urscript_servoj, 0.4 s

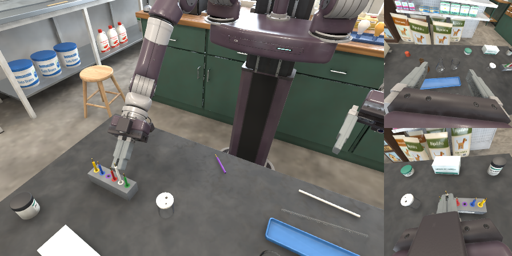R joints 7 53 54 40 -38 -26 25, 686 -205 92, 81 17 -56, 21 -98 -1, 5. L joints 25 10 60 84 -51 -41 -159, 560 294 249, 85 -17 -49, -22 -98 -4, 94. Torso joints 835. Camera 941 133 542, -68 -34 -65, -46 89 1
servoj([0.1244, 0.9215, 0.9427, 0.6951, -0.6667, -0.4580, 0.4286]) # right
rq_move(242) # right
servoj([0.4337, 0.1687, 1.0473, 1.4638, -0.8973, -0.7158, -2.7727]) # left
rq_move(0) # left
set_torso([0.835])

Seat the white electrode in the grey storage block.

servoj([0.1248, 0.9370, 0.9440, 0.6834, -0.6569, -0.4639, 0.4177]) # right
rq_move(255) # right
